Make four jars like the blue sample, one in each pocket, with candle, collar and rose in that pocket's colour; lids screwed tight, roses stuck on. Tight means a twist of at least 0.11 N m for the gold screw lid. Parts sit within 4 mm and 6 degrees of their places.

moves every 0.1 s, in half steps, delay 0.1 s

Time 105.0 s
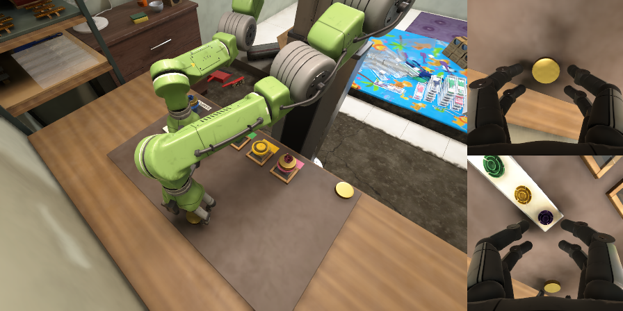C555 R460637355500600500600500504044t519470646i518531646m482529646r482471646e500578421 L466638301500600500594500467064t519540647i518460646m482461647r482540647e531564342

hold
R501504501t500503500i500497500m500497500r500503500 L503502500t500497500i500503500m500503500r500497500
R503520503t500505500i500496500m500496500r500504500 L504524501t500495500i500505500m500505500r500495500
R501534504i500496500m500496500r500504500 L504542501t500495500i500505500m500505500r500495500
R501532504t500505500i500496500m500496500r500504500 L504538501t500495500i500505500m500505500r500495500
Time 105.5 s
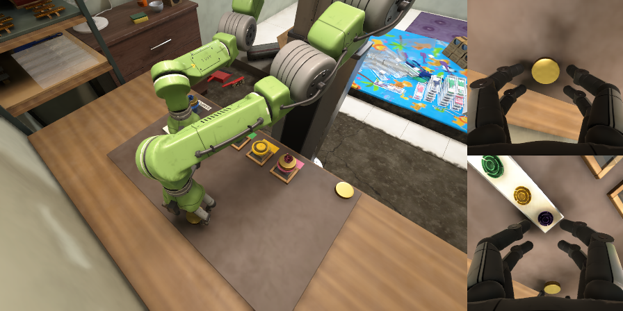C555 R460640355500600500600500504038t519474646i518528646m482527646r482473646e500579421 L467642301500600500594500467057t519536647i518463647m482464647r482537647e530562341

R501522501t500505500i500496500m500496500r500504500 L503520500t500495500i500505500m500505500r500495500
Rt500505500i500496500m500496500r500504500 L504508501t500495500i500505500m500505500r500495500
Rt500505500i500496500m500496500r500504500 Lt500495500i500505500m500505500r500495500
Rt500504500i500496500m500496500r500504500 Lt500495500i500505500m500505500r500495500
Rt500504500i500496500m500496500r500504500 L503498503t500495500i500505500m500505500r500495500
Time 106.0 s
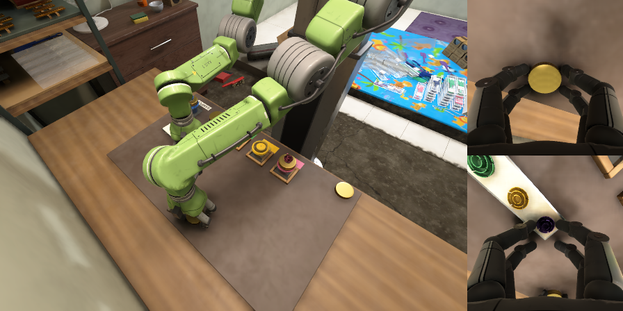C555 R460644355500600500600500504025t519481646i518522646m482521646r482479646e500580422 L467646301500600500594500467043t519529647i518470647m482471647r482530647e529561341

R501500501t500499500i500496500m500496500r500504500 Lt500495500i500505500m500505500r500495500
Ri500501500m500496500r500504500 Lt500500499i500501500m500501500r500495500
Rm500496500r500504500 Lt500497499i500505499m500505499r500496499
Rm500496500r500504500 Lt500492498i500511497m500512497r500490497
Rm500496500r500504500 Lt500489497i500516495m500516495r500486495
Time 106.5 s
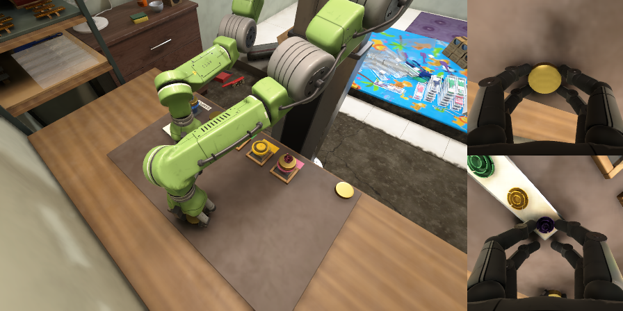C555 R460644355500600500600500504025t519481647i518522646m482515646r482485646e500580422 L466646301500600500594500467037t519526646i518473647m482473647r482526647e529561341

Rm500496500r500504500 Lt500492498i500512497m500512497r500489497
Rm500496500r500504500 Lm500512497
Rm500496500r500504500
Rm500496500r500504500
Rm500496500r500504500
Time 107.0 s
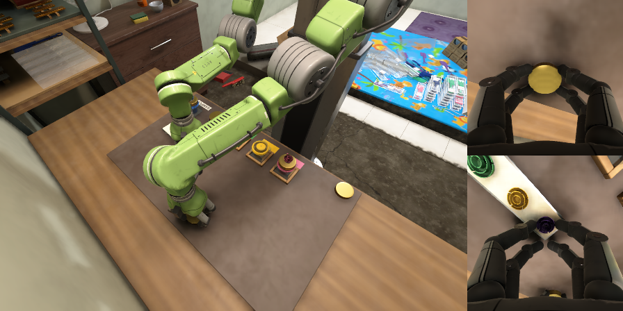C555 R460644355500600500600500504026t519481647i518522646m482509646r482491646e500580422 L467646301500600500594500467035t519525646i518474646m482474646r482525646e529561341

Rm500496500r500504500
Rt500503499i500496499m500497499r500503499
Rt500508498i500490497m500491496r500509496
R503498503t500504500i500496500m500497500r500503500
Rt500502499i500497499m500495498r500504498 L503496503
